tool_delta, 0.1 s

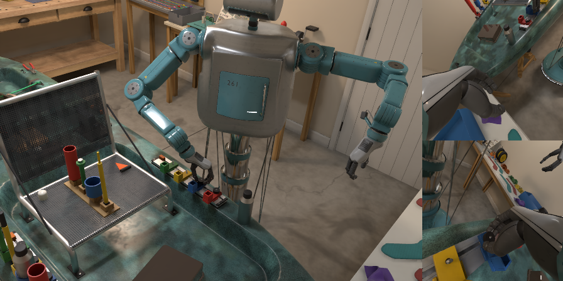R 27 1036 1260, 0 100 0, 98 0 -21, 20, tips 15 29 124, 24 64 125, 7 64 125. L 567 818 1092, 25 95 19, 75 -31 58, 40, tips 15 -19 124, 24 -74 125, 6 -74 126. Base. Camera 1066, 4 55 83, 100 -6 0

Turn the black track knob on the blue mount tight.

R500500500500500524485t502516495i499493498m500492497 L500500500500500500499t500499500i500500500m500501500 B500500500
